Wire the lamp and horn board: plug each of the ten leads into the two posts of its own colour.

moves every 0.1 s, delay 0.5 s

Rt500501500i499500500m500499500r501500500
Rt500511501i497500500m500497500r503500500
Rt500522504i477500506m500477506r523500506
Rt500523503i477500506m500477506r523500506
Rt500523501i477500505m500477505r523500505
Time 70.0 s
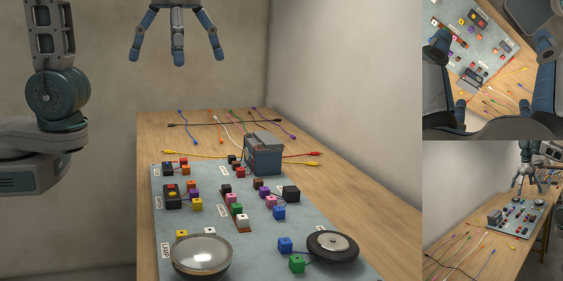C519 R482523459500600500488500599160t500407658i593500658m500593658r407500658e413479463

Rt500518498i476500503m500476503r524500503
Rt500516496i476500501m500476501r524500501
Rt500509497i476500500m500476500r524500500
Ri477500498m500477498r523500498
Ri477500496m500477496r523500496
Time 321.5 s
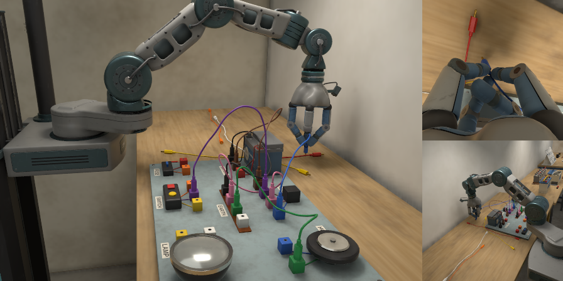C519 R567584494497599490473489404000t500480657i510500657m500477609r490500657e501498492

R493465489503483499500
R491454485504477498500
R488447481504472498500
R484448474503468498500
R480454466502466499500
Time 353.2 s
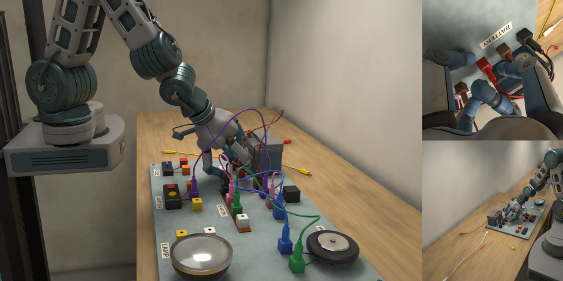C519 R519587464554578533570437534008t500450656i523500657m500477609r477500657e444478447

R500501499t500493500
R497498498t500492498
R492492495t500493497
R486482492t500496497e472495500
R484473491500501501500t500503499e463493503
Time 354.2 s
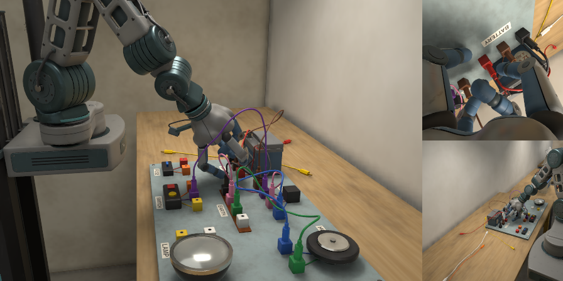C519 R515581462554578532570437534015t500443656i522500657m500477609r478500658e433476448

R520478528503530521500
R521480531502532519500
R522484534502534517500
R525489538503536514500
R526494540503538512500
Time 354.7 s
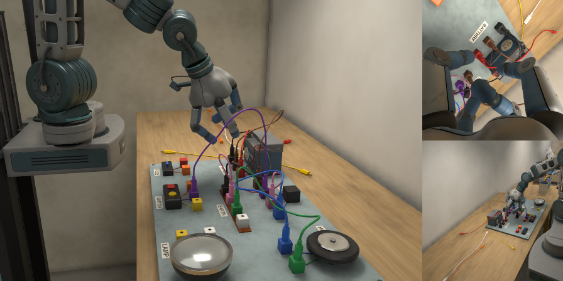C519 R515563467538590523592460504010t500448657i522500657m500477609r478500658e428472457

R527497542502539510500
R528499544502539509500
R528501544501540508500
R528502543501541507500
R527506543500540506500
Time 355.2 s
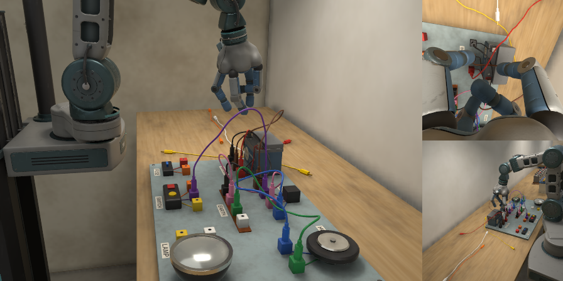C519 R526555484518598511583490445010t500448657i522500657m500477609r478500658e448473466

R526512542499540506500
R526521540498541506500
R525528538497540505500
R522536534496538504500e537526536
R519541531495536503500e534529534
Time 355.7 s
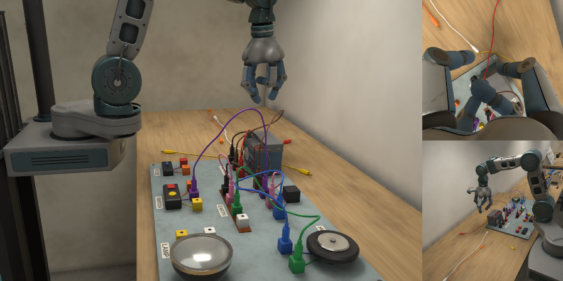C519 R541555507508600504525502403010t500448657i522500657m500477609r478500658e471477484

R516539525495531502500
R513532520496525501500
R509523513497517501500
R506515507498511500500
R503507503
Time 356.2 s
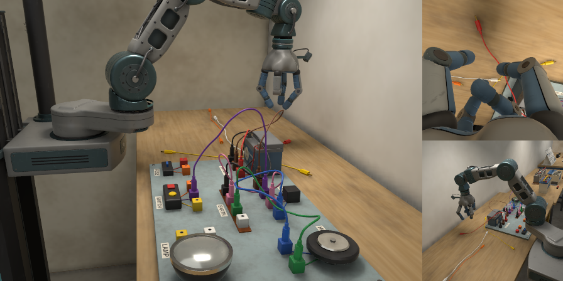C519 R553569527497600497455496411010t500448657i522500657m500477609r478500658e492490504

hold
hold
R501500500
hold
R500500500
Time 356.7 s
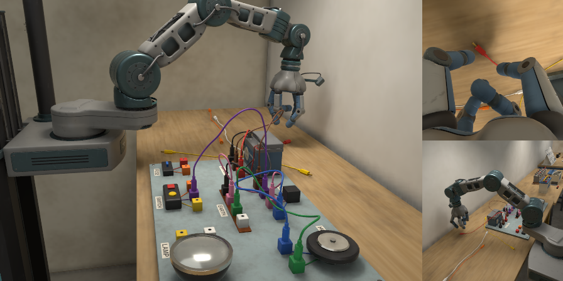C519 R558583535492599492427489433010t500448657i522500657m500477609r478500658e500498513

hold
R500506500500501500500
R500513500
R500520500
R499523500
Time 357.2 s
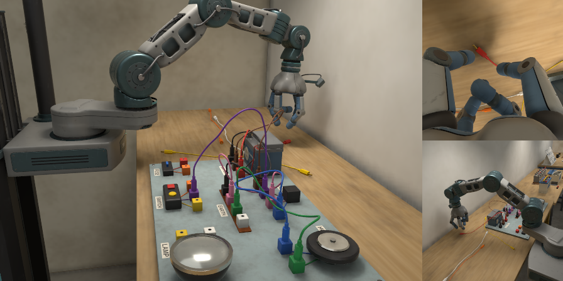C519 R559583535492599493427489433010t500448657i522500657m500477609r478500658e500498513

R500520500
R500516500
R500513500
R500511500
hold
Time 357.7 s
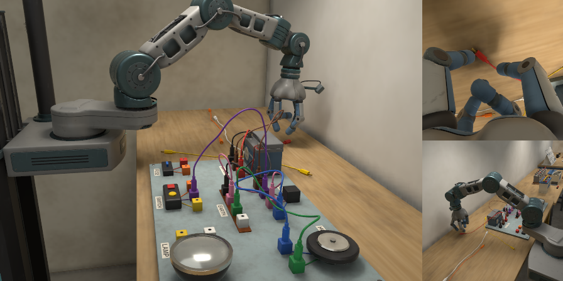C519 R559590535492599493426489433010t500448657i522500657m500477609r478500658e501501514

Rt500501500
R499502499
hold
Rt500500501
Ri491500500r509500500
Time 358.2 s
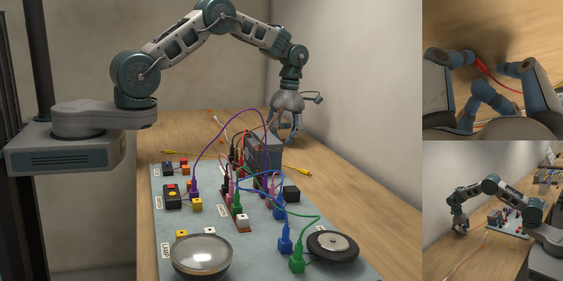C519 R559596535493599493426490433009t500448657i522500657m500477609r478500658e503503514

hold
Ri491500500r510500499
Ri491500498r509500498
Ri493500499
Rt500499499i495500499
hold
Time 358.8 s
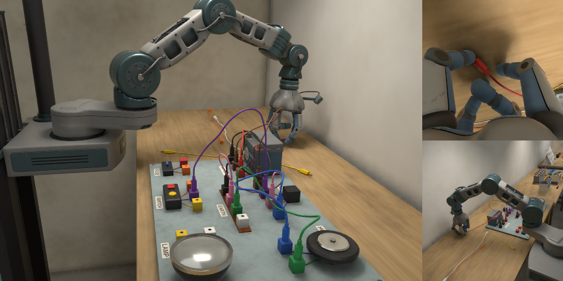C519 R559596535493600493426490433009t500449658i517500658m500477609r483500658e502503514

hold
hold
Rt500500501
hold
Rt500500502
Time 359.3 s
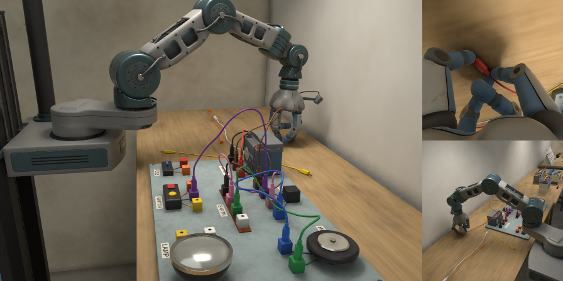C519 R559596535493600493426490433010t500448657i510500657m500477609r490500657e502503514

Rt500500502
R500501499
R500496499
R499489500t500500499
R499480500t500500497
R500473500t500500498
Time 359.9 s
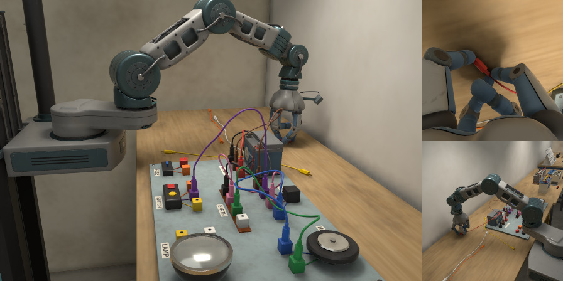C519 R559596535493600493426490433009t500449658i510500657m500477609r490500657e502503514

R501476500500501500500
R500483500t500500501
R500491500
hold
hold
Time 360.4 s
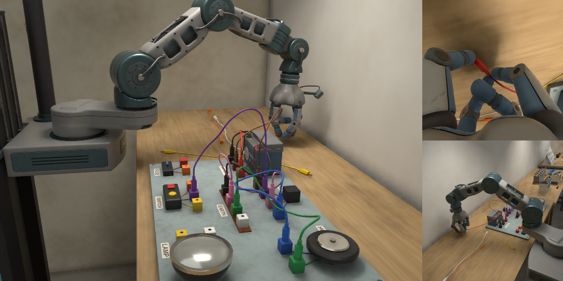C519 R559589535493599493426490433009t500449657i510500657m500477609r490500657e501500513

hold
hold
hold
Rt500522500
Rt500520502
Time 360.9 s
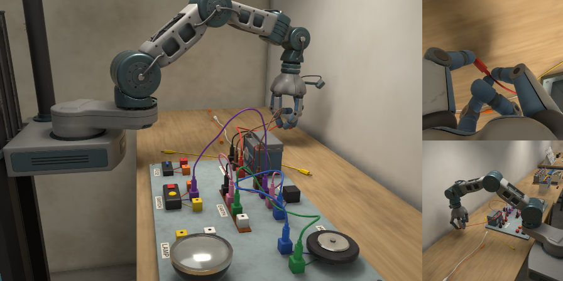C519 R559584535492599493426490434009t500449658i510500657m500477609r490500657e500498513

Rt500519501
Rt500521498
Rt500524496
Rt500527493r504500498
Rt500524490i494500497r508500497
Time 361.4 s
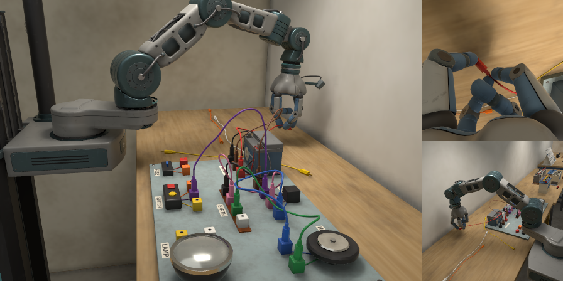C519 R559584535492599493426490434000t500463659i510500657m500477609r490500657e500498513

Rt500514492i491500495r511500495
Rt500500496i488500493r513500493
Rt500487501i485500491r514500492
Rt500487504i483500490r515500490
hold
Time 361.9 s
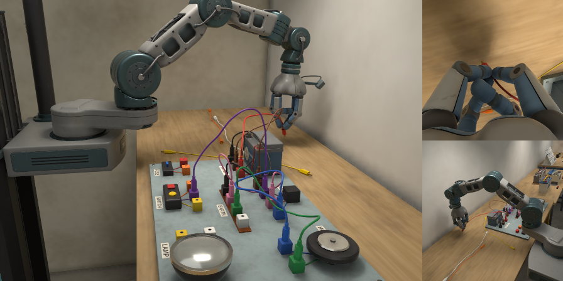C519 R559584535492599493426490434000t500490655i511500658m500477609r490500657e500498513

hold
hold
hold
hold
R498494499501495500500
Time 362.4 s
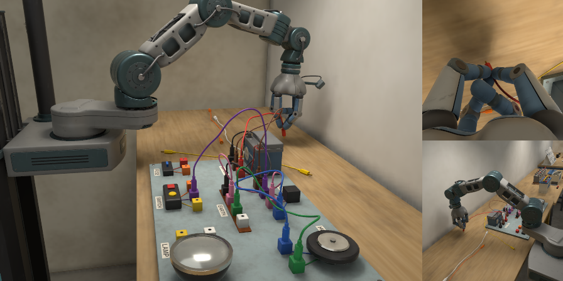C519 R559584535492599493426490434000t500480656i510500657m500477609r491500657e500498513

R496487497501490500500
R492477494502483500500
R490469493503476500500e484485483
R487458490504468500500
R484452487505462499500
R481452487504459499500
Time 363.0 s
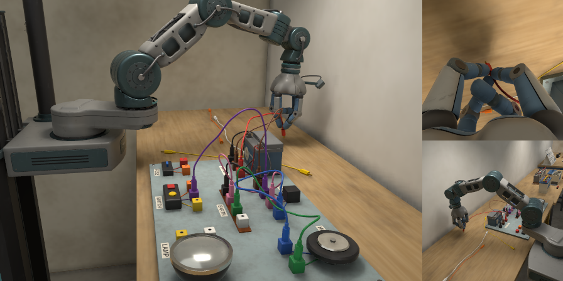C519 R558582535493600493429490430000t500480657i510500657m500477609r490500657e499497512

R478456485504458498500
R474465480503458498500
R469474475503458498500
R463485472503458497500
R458494469502458497500
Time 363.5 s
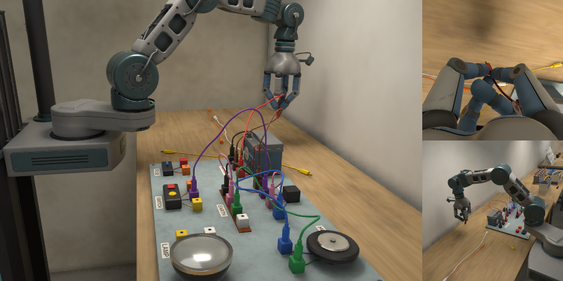C519 R552562530497600497476497403000t500480657i510500657m500477609r490500657e487486502

R454499467502458496500
R454501466501458496500
R453502465501458495500
R453503466500458495500
R453504466500458494500
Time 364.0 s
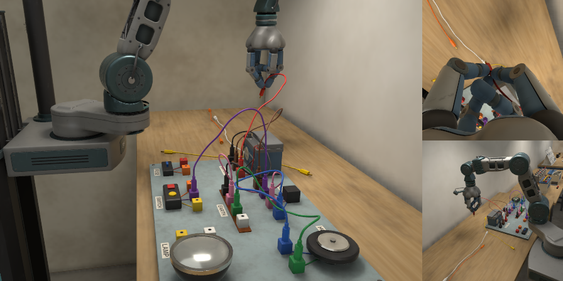C519 R535548518504600503551500414000t500480657i510500657m500477609r490500657e465475484

R453506465500459493500
R452511464501462491500
R453516466502466489500e436506476
R459520470503472488500
R466523475504479489500e454503494
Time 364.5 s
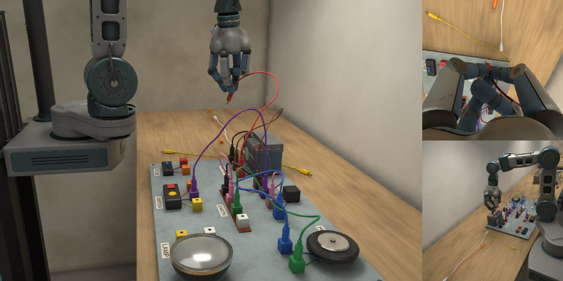C519 R511549500510599509596493475000t500480657i510500657m500477609r490500657e436472465

R479527484503487493500e476497498
R488529491501493497500e497494499
R496530496500497499500e510494499
R499530499e516495500
R500524500
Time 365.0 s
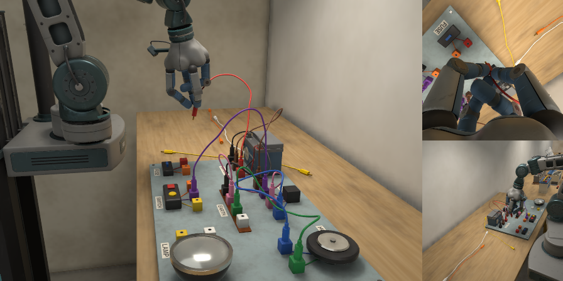C519 R487557483521595521590472534000t500480657i510500657m500477609r490500657e404475455

R501517500
R500509500
hold
hold
hold
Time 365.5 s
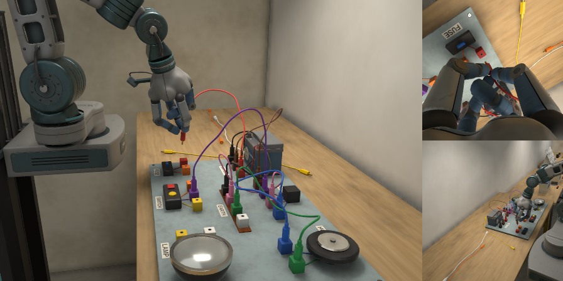C519 R483572480524594525585467542000t500480657i510500657m500477609r490500657e408472455

hold
hold
hold
hold
hold
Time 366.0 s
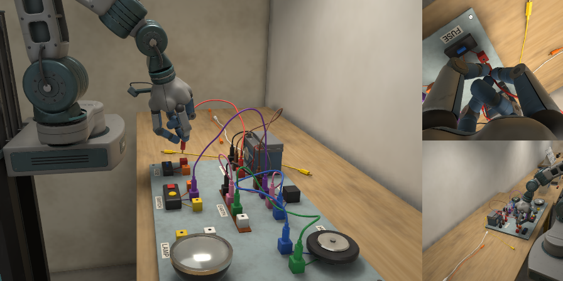C519 R483576480524594525585467542000t500480657i510500657m500477609r490500657e410472455

hold
hold
hold
R500501500
R501504499
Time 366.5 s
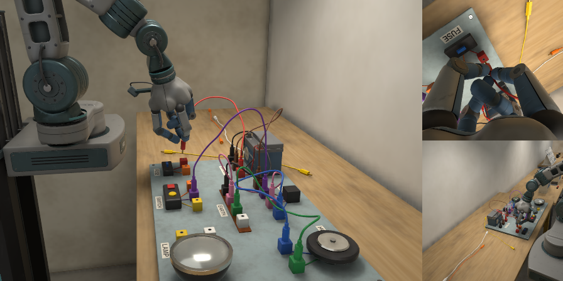C519 R483576480524594525585467542000t500480657i510500657m500477609r490500657e410472455

R502508499
R502509499
R501508500
R500507500
R500506500
hold
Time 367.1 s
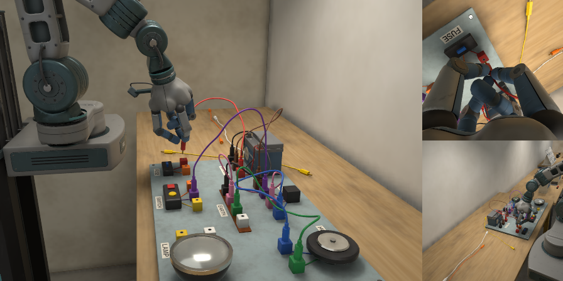C519 R483577480524594525585467542000t500480657i510500657m500477609r490500657e412472455

hold
hold
hold
hold
hold
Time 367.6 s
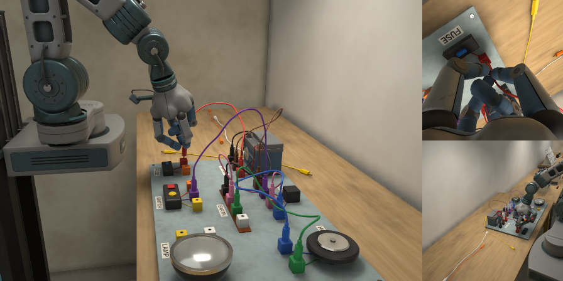C519 R484580480524594525585467542000t500480657i510500657m500477609r490500657e415472455

R498502500499500498500
R497502501498501495500
R496503501498501495500t500500501i497500499r503500499
R497505501498501496500i495500498r505500498
R499509500i493500497r507500497
R499512500i490500495r510500496
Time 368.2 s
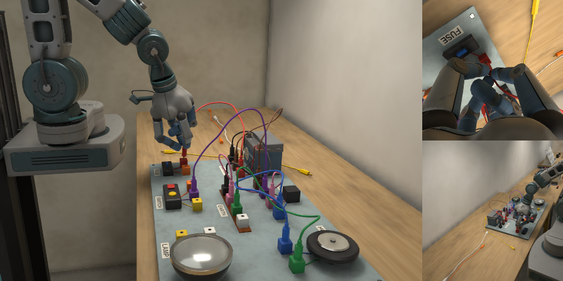C519 R484580480524594525585467542000t500480657i510500657m500477609r490500657e414472455

R500514500500500500500i488500494r513500495
R499513500i486500492r514500494
R499514500
hold
hold
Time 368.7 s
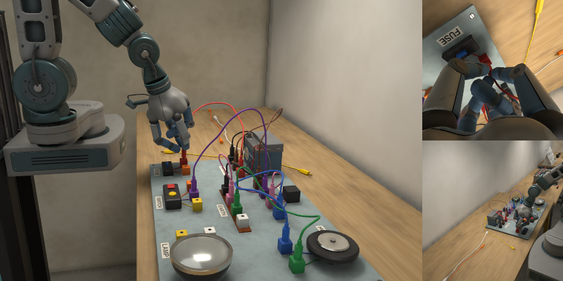C519 R482583480531593522583462542000t500479657i510500658m500477609r490500657e412472455

R499512501i494500498r501500499
Ri490500497
Ri487500495r501500498
Ri486500495r503500498
Ri485500494r506500498
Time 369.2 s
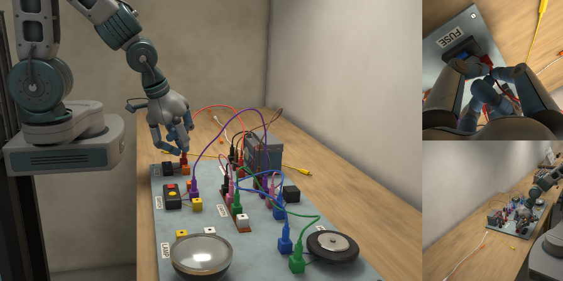C519 R482584480532592522582461541000t500480657i511500657m500477609r492500657e413472456

Ri506500499r491500500
Ri509500500r491500500
Ri509500500r491500500
Ri509500500r491500499
Ri509500499r493500499
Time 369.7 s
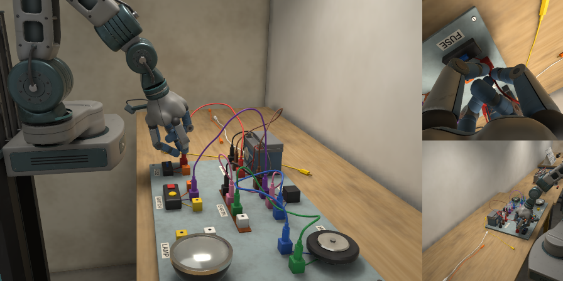C519 R482584480532592522582461542000t500480657i509500657m500477609r489500656e413472456

Ri506500500r497500501
Ri503500501r500500502
Ri500500501
hold
Ri499500500
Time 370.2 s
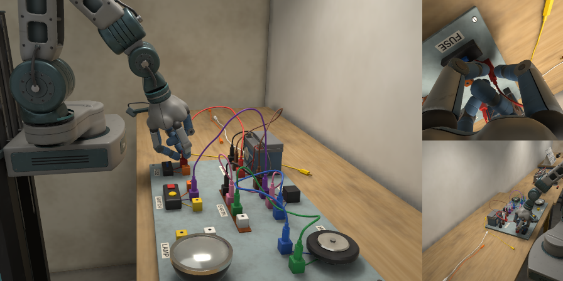C519 R483587480531592522583462542000t500480657i519500657m500477609r479500655e415472456

hold
Rr501500500
hold
R499499500
R498494499
